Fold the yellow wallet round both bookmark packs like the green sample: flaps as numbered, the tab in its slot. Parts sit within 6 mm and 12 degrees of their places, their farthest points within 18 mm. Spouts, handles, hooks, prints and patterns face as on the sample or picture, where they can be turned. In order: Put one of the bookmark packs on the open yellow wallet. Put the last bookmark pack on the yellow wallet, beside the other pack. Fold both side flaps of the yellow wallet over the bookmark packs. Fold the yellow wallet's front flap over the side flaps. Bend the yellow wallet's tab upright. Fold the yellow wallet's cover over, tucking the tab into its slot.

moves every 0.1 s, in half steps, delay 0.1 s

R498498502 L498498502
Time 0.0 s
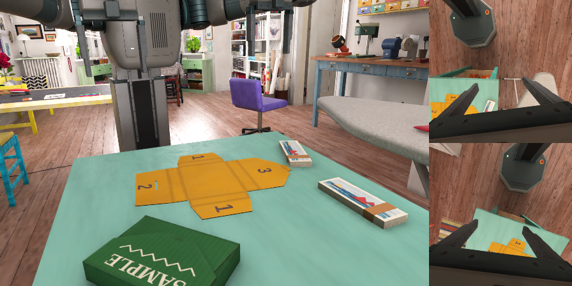C519 R436519448500600500588500547128e353461431 L543512497500600500588500548128e587457569

hold
B501501499
B507505493
B518511483
B530518472
B540523463
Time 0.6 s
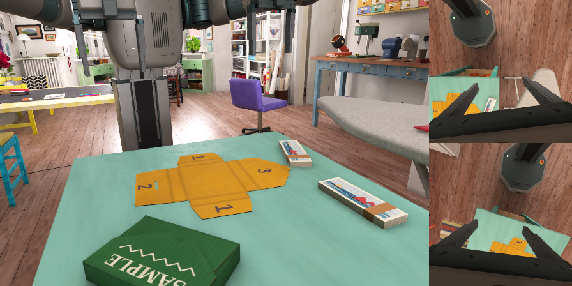C519 R436518445500600500590500543128e354461430 L545511489500600500590500544128e593457557

B548527456
B552530451
B554531450
B552530451
B548527455
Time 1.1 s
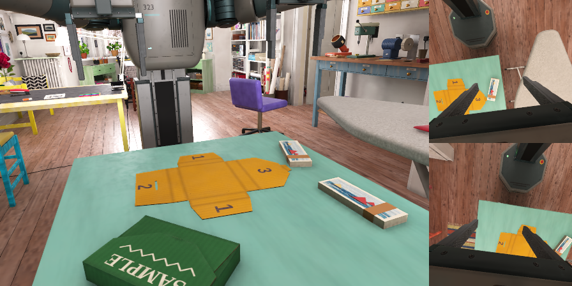C519 R439519427500600500596500528128e355461427 L554512451500600500596500528128e612457512

B541524461
B532519469
B521513479
B509505490
hold
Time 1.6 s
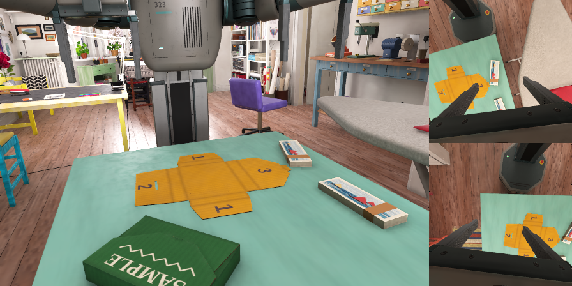C519 R438519416500600500598500518128e354461425 L555512429500600501598500518128e619457485

hold
hold
hold
hold
hold
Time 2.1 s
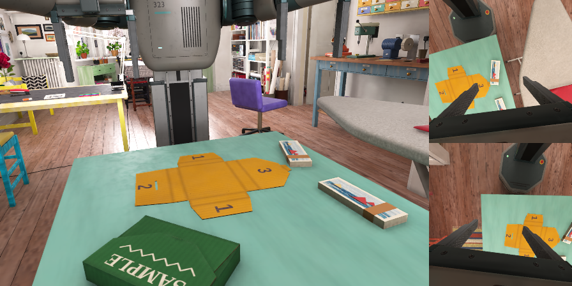C519 R438519417500600500598500518128e354461425 L555512430500600500598500518128e618457485

hold
hold
R498498502
hold
hold
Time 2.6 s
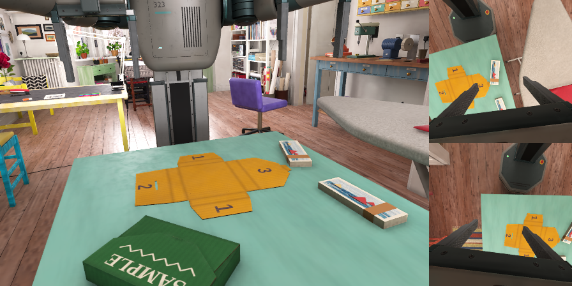C519 R438518417500600500598500518128e354461425 L555512430500600500598500518128e619457485

R498502500500522500460 L496524501500504500460
R496506499500544500460 L491554498500510500460
R493510497500562500460 L487590494500514500460
R493512495500570500460 L482616491500516500479
R493516493500576500460 L480630492500516500500
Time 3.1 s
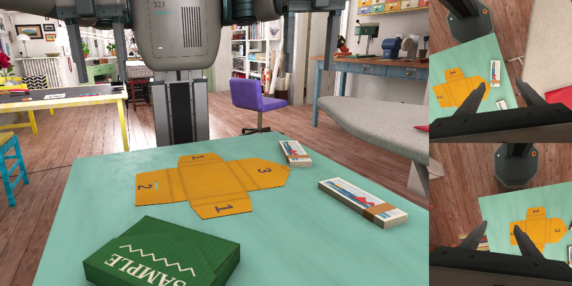C519 R437520416500600500599500489047e353462425 L553524429500600500599500512074e618463483

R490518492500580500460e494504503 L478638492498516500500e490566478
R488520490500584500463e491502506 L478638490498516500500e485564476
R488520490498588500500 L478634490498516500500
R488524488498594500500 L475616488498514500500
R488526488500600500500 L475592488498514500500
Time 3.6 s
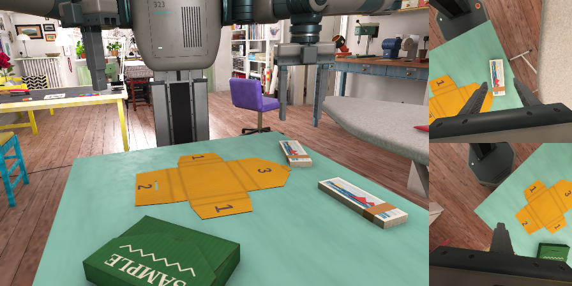C519 R435524414500600500576500435000e352462427 L549552427500600500600500501074e616477478

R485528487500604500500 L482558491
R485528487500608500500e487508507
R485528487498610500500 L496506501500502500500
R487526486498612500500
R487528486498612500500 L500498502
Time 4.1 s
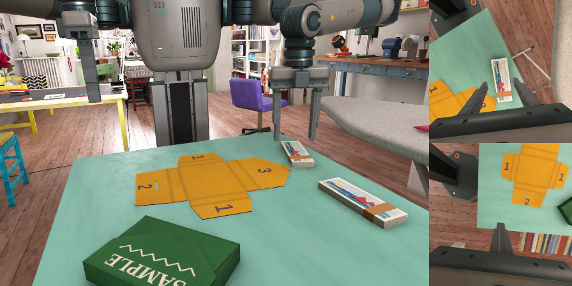C519 R432531411500600500510500400000e349464428 L546560425500600500600500496074e614481476

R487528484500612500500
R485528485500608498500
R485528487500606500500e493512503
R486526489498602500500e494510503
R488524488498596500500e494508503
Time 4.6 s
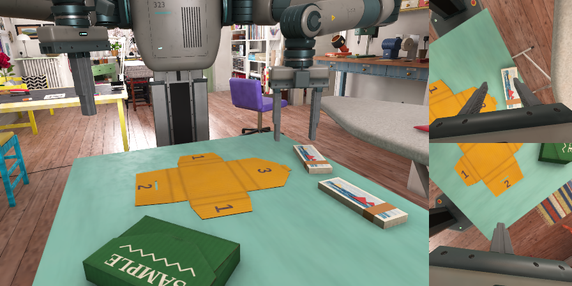C519 R429536407500600500437500422000e347467429 L546559425500600500600500496074e614480476

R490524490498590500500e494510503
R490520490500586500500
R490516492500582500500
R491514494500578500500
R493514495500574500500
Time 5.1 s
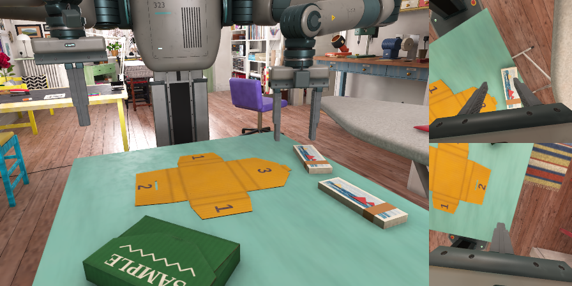C519 R427541405500600500404500472000e346469430 L546560425500600500600500496074e614481476

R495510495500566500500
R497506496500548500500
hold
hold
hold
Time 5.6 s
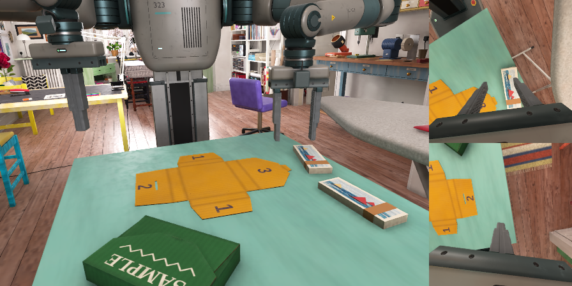C519 R427543404500600500400500504000e346471430 L546560425500600500600500497074e614481476

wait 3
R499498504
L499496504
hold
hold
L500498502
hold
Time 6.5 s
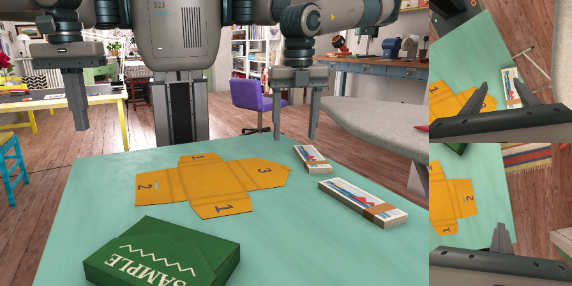C519 R427543404500600500400500503000e346471430 L546559425500600500600500496074e614481476

hold
L515502485
L530506466
L542522451500498500500
R500498502 L541538449
L531550461
L518548478498498498500e493518493
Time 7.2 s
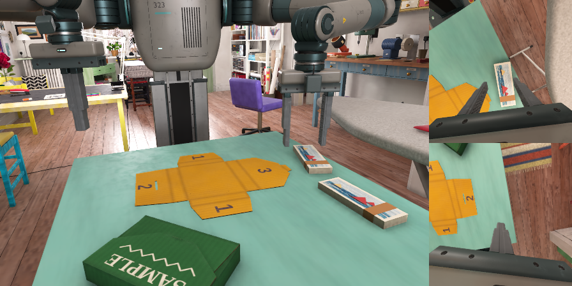C519 R427543404500600500400500503000e346471430 L553564418500600501600500497074e613483476

L507534493
hold
hold
L500500502500500500474
R500498502
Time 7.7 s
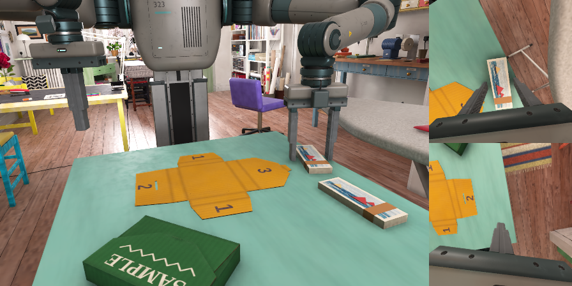C519 R427543404500600500400500503000e346470430 L554569416500600500600500498074e613485475

hold
hold
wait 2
L496472501
L489448498
L472430491498496500500
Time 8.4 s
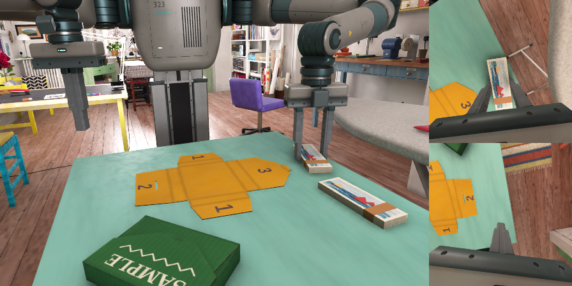C519 R427543404500600500400500503000e346470430 L554566416500600500600500498050e613483475

L452432485500492500500
L422448476500488500500
L396464465500486500500e432488421
L376482459500486500500e413496409
L367490456500486500500e403498407
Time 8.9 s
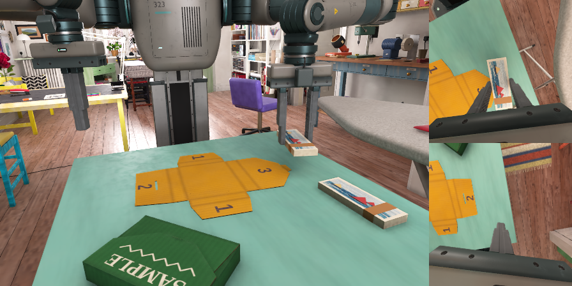C519 R427543404500600500400500503000e346470430 L538557410500600500600500506050e603480464

L365496457500486500500
L366498458498486500500
L368508458498486500500
L374518459498484500500
L394530465500484500500
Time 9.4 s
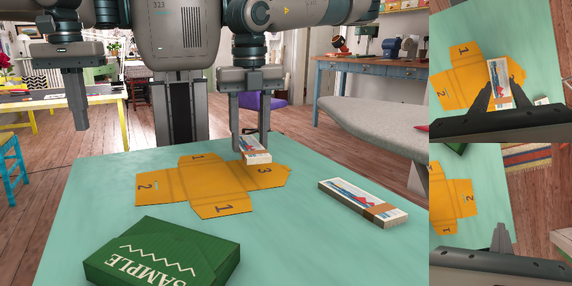C519 R427542404500600500400500503000e346470430 L511558401501600500599499516050e582482447

L418536475500486500500
L453530487
L478516494498496502500
Le496502499
hold
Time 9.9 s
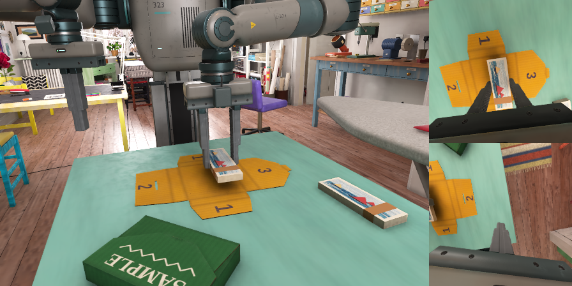C519 R427543404500600500400500503000e346470430 L500563397500600501598499522050e571486442

L501498504498500500500
hold
hold
L502496502
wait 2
L504496501
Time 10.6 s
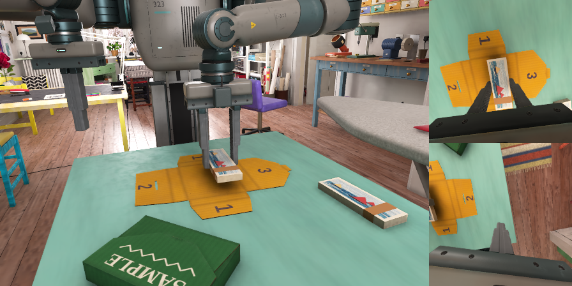C519 R427543404500600500400500503000e346470430 L500563397500600500598500522050e572485442

hold
hold
hold
L501512506
L502528508500498500500
L502536508
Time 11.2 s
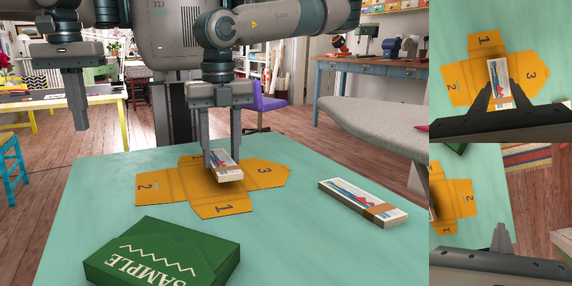C519 R426543404500600500400500503000e346470430 L500564397500600500598500522050e572486442

L501532506
L501518504
L501508504500500500505
hold
L500500502
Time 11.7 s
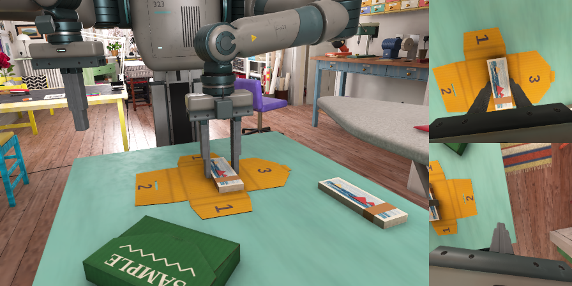C519 R427543404500600500400500503000e346470430 L500569398500600500597500523055e572489442

hold
hold
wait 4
L501498504
hold
hold
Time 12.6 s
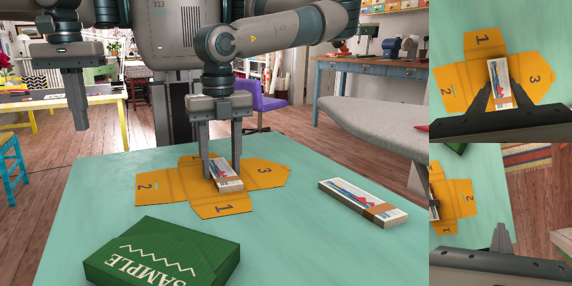C519 R427543404500600500400500503000e346470430 L500569398501600500597499523055e571489442

L500498502
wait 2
L504474501
L510452498
L524434489
L543436480500496500500e523458506
L571450464500494500500
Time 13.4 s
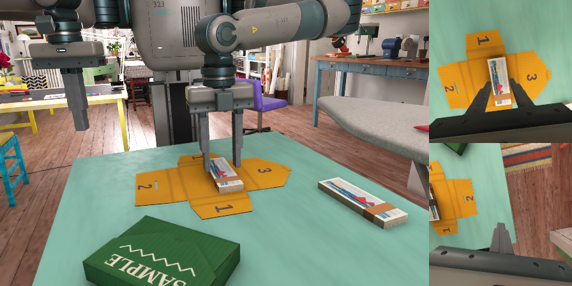C519 R426543404500600500400500503000e346470430 L502562397501600500597500523055e574484443

L593466452500492502519
L609480442500494502500
L619490439500494500500
L621496438500494500500
L621498438500492498500
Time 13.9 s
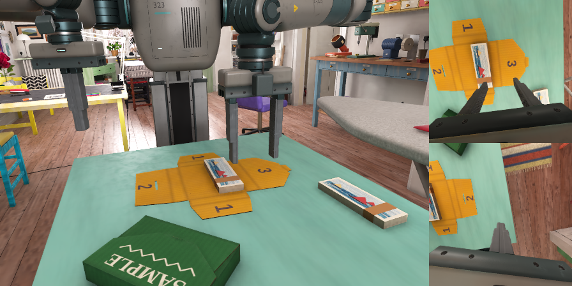C519 R427543404500600500400500503000e346471430 L522557386500600501596500527074e582481447

L623498438498492498500e518496511
L621498438498492498500e509496504
L621500438498494498500e502498502
L617506439498494500500e493506495
L600514448498494500500
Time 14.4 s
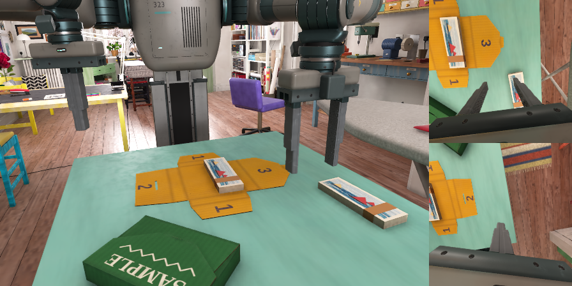C519 R427542404500600500400500503000e346470430 L546557373500600501595500532074e585481449

L580520458498492498500
L548516476
hold
hold
L500498502500500500500
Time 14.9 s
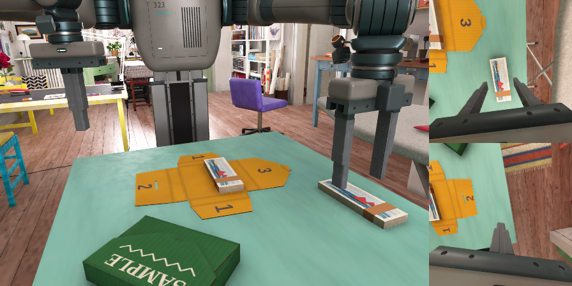C519 R427543404500600500400500503000e346470430 L559560366500600500593500536074e584482448

L500498502
hold
hold
L500520502
L500540502
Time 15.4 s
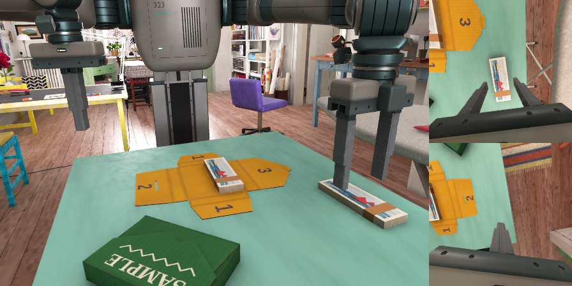C519 R427543404500600500400500503000e346470430 L559560366500600500593500536074e583483448

L500556502
L502552500
L502534500
hold
L500502502
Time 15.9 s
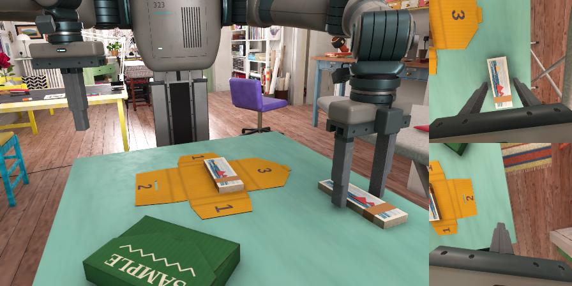C519 R427543404500600500400500503000e346470430 L559569366500600500593500536074e581488447

L501500504498500500474
hold
hold
L500498502500500500500
hold
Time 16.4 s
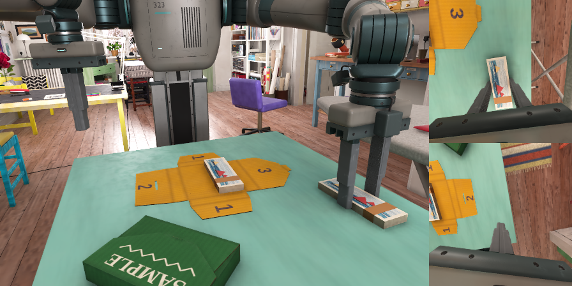C519 R427542404500600500400500503000e346470430 L559570366500600500593500536050e582488447

hold
hold
L497474505
L489450506
L474430511e504462497
L453430519500502500500e502462498
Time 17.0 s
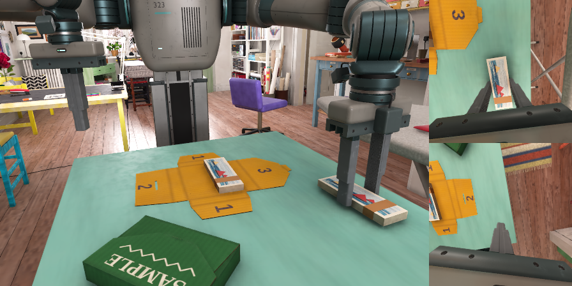C519 R427543404500600500400500503000e346470430 L559566366500600500593500536050e583485448

L422446531500504500500e497472496
L398464542500506500500e490482492
L381480549502506500500
L373490551502506500500
L369494551500506500500
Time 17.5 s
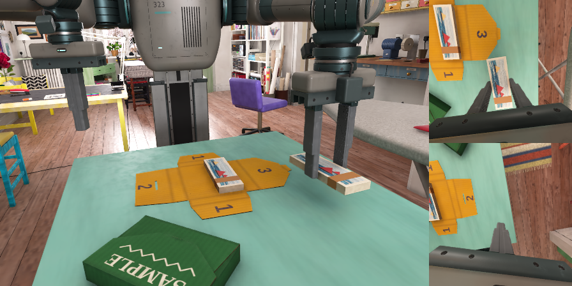C519 R427543404500600500400500503000e346470430 L541557373500600500594500533050e582480447

L367496552500506502500
L368498554500508502500e452502475
L368498554
L369500551500506500500
L369500551500506500500
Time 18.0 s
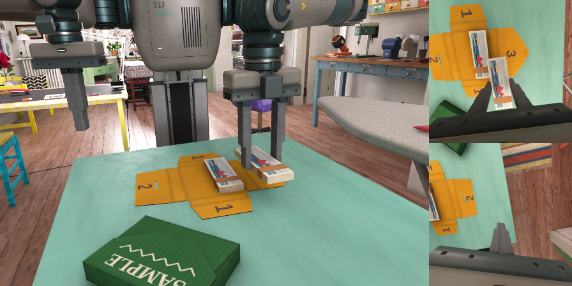C519 R427543404500600500400500503000e346470430 L514557383500600500596500529050e573481442

L371508551500508502500
L375516550500508502500e423516472
L396530542
L421536533500506500500
L453530521
